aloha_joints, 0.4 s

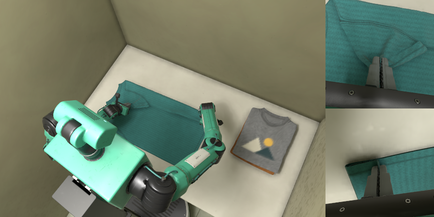R joints 50 8 -90 40 -115 56 -55, 625 -101 27, 1 1 -100, -100 -9 -1, 2. L joints -20 23 -6 94 4 -33 24, 449 384 61, 66 7 -75, 11 -99 0, 3. Torso joints 923. Base. Camera 6 -495 1792, 28 35 -89, 58 -80 -13
[-0.342, 0.400, -0.099, 1.644, 0.063, -0.571, 0.425, 0.03, 0.867, 0.135, -1.567, 0.700, -2.000, 0.983, -0.968, 0.02, 0.923, 0.000, 0.000, 0.000]

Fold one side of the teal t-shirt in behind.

[-0.378, 0.348, -0.069, 1.596, -0.009, -0.436, 0.429, 0.00, 0.867, 0.134, -1.567, 0.699, -1.999, 0.984, -0.970, 0.00, 0.923, 0.000, 0.000, 0.000]
